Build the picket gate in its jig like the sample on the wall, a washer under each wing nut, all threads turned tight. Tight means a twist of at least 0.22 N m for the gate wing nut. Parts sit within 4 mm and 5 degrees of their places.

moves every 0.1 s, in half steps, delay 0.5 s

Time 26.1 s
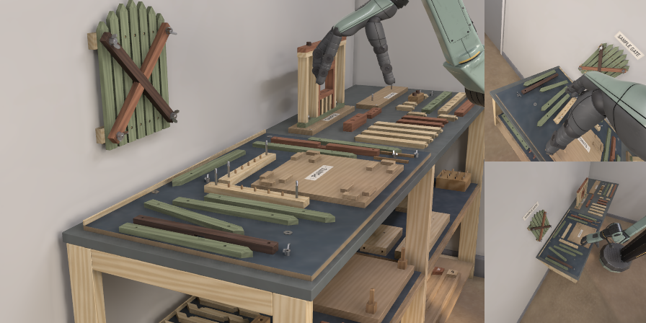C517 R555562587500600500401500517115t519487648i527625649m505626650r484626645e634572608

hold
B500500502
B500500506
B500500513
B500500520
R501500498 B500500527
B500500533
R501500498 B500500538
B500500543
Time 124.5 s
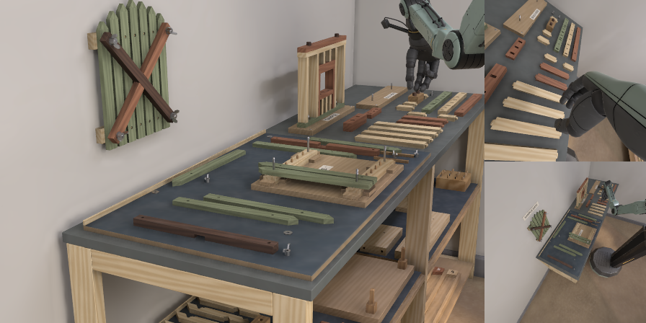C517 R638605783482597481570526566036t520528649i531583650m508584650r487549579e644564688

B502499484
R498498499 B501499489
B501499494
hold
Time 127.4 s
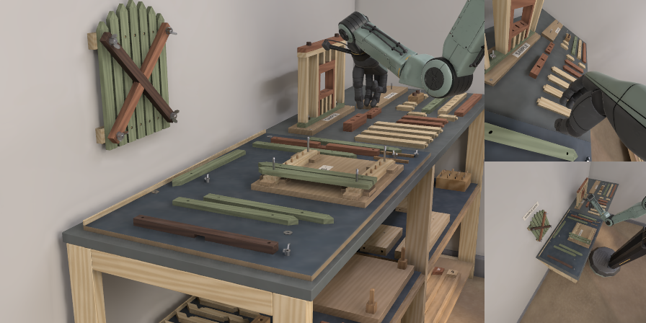C517 R588612753498600496564505577036t520528649i531583650m508584650r487549579e624577664

R416548461504492499500
R435546469
R458538480
R477528489
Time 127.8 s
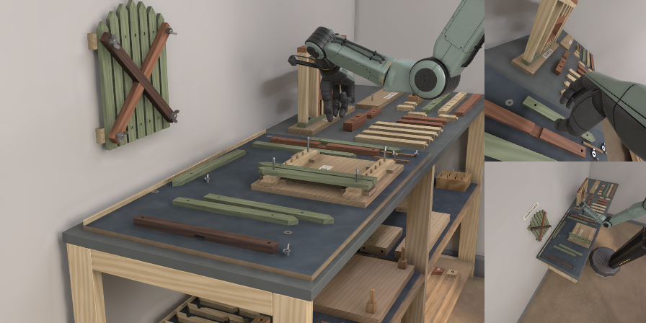C517 R563618742503600503554496584036t520528649i531583650m508584650r487549579e614576658

R491516496
hold
hold
hold
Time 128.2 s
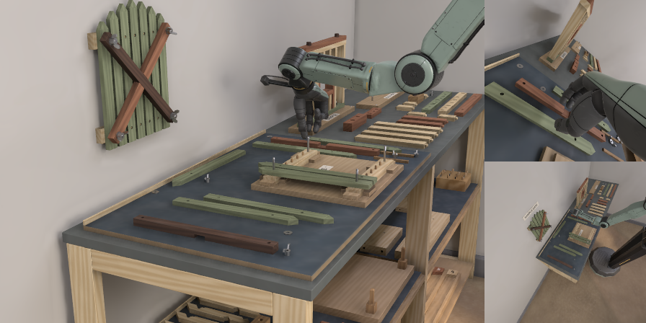C517 R544628733504600507548492587036t520528649i531583650m508584650r487549579e604572656

hold
R500510498t500501500
R500518498
R500522498
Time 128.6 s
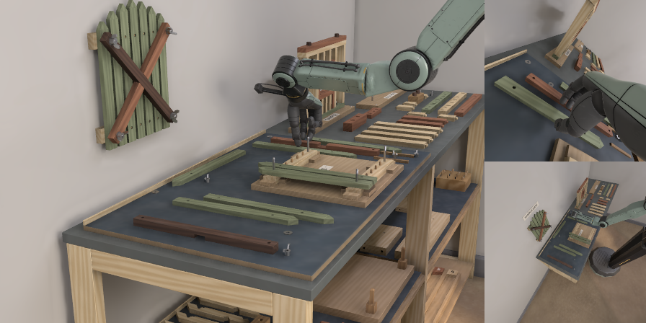C517 R541632731504600507549492587036t520528649i531583650m508584650r487549579e602570656

R500522498
R500520500
R500516500
R500508498497500503500
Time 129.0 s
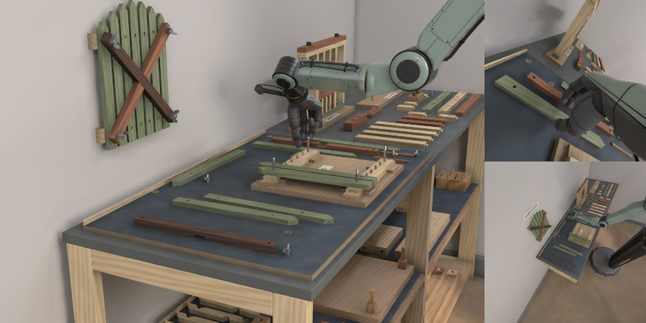C517 R541634731504600506549493587036t520528649i531583650m508584650r487549579e602570656

R499504494493500504500m500501500
R499504494491500504500
R499506494491500504500
R499508496
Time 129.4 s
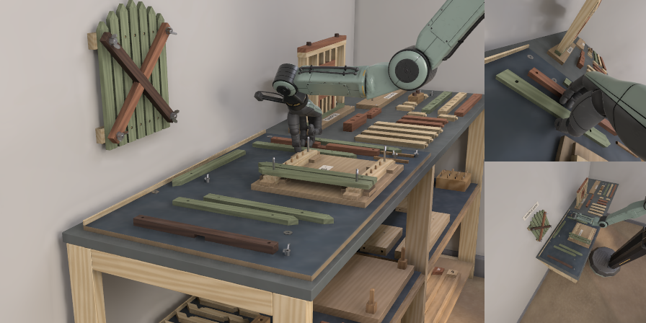C517 R541638731504600506548493587035t520529649i531583650m508583650r487549579e601570656

hold
R502510500496500501500
hold
hold
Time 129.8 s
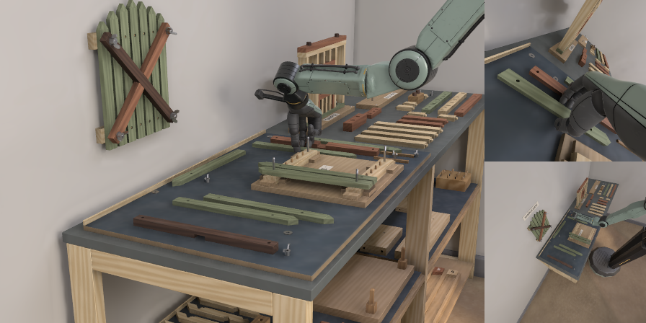C517 R540638730501600502549497587035t520529649i531584650m508583650r487549579e602570657

R502490500
R502472500m499502501
R500462502m500501500
R502466500
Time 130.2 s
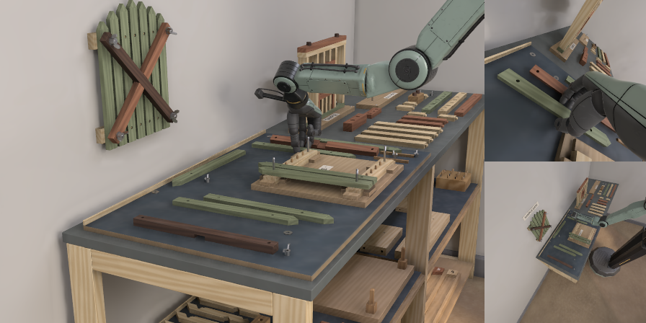C517 R540638729500600501549499587035t520529649i531584650m508582649r487549579e602570657

R502480500
Rm500499500
hold
hold
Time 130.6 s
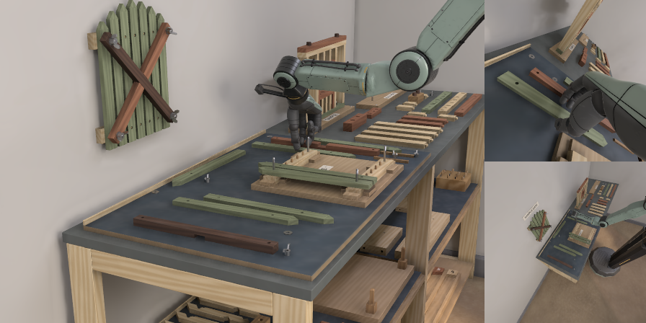C517 R540635729500600500549500587035t520529649i531584650m508584650r487549579e602570657

R500510502
R500520502
R500528502
R500530502
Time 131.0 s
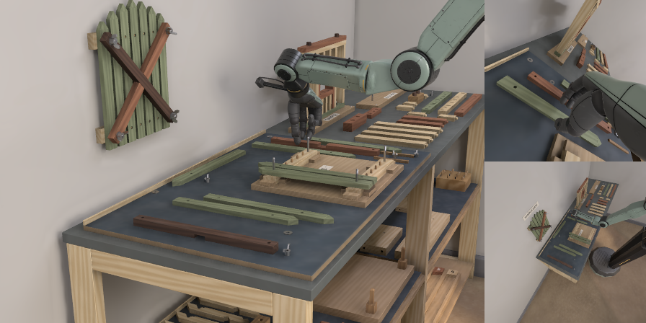C517 R540631729500600500549500587035t520529649i531584650m508584650r487549579e603570656

R500526500
R500518498
R497510497
R497506495m500501500
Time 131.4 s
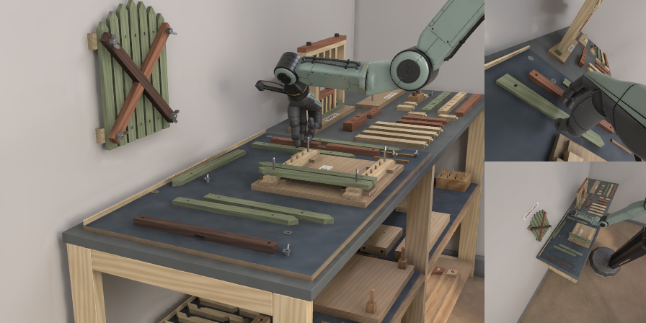C517 R540634730500600500549500587035t520529649i531584650m508583650r487549579e602570657

R497502495m500502500
R497500495
hold
R499502496
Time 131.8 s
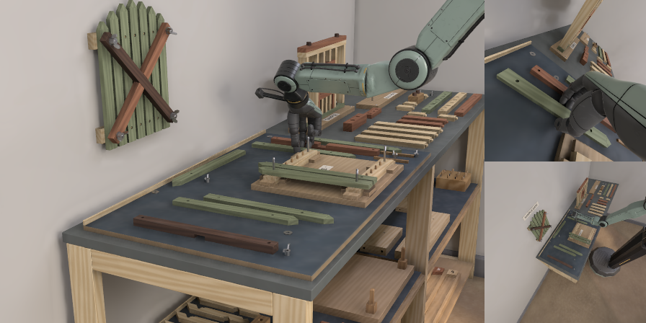C517 R540639730500600500549500587035t520529649i531584650m508582650r487549579e602570657

R500502498m500499500
Ri500499500
hold
Rt500498500
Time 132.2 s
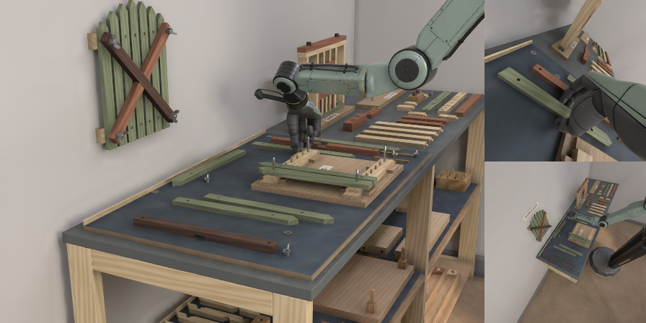C517 R539639729500600500549500587035t520530649i531584650m508584650r487549579e602570657

Rt500501500i500497500m500498500
Rt500504500i500494500m500495500
hold
Rt500504500i500493499m500495500
Rt500504500i500492499m500495500
Rt500499500m500500499
Rt500503499i499498499m500498499
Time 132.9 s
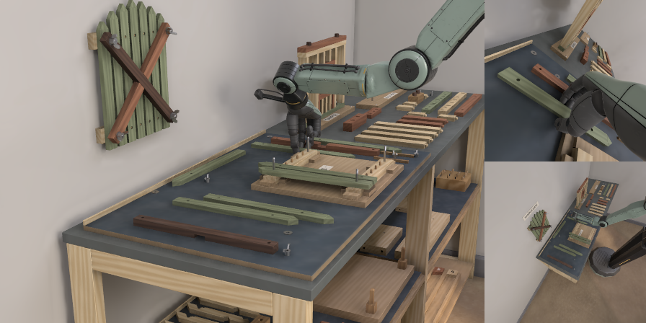C517 R539639729500600500549500587034t520530649i531584650m508583650r487549579e602570657

Rt501511497i499495498m500495498r500500497
Rt502519494i498493497m500492497
Rt502520495i499492498r500500496
Ri499491498m499492497r500500497
